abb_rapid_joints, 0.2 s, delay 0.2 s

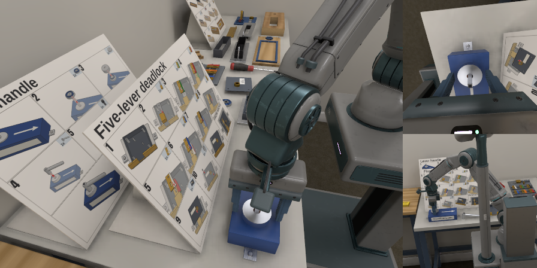R joints -50 36 5 92 -4 52 146, 389 446 65, 0 0 -100, 100 0 0, 68. Torso joints 487. Base. Camera 420 712 452, 21 -74 -64, -97 -26 -2
MoveAbsJ [-50.4,36.0,4.6,91.7,-3.7,52.3,146.2], vmax, fine, tool0;
g_MoveTo 67.9;
Set_torso [486.7];
Set_base [0.0,0.0,0.0];

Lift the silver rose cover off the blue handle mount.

MoveAbsJ [-50.5,36.5,4.5,92.0,-3.7,51.4,146.3], vmax, fine, tool0;
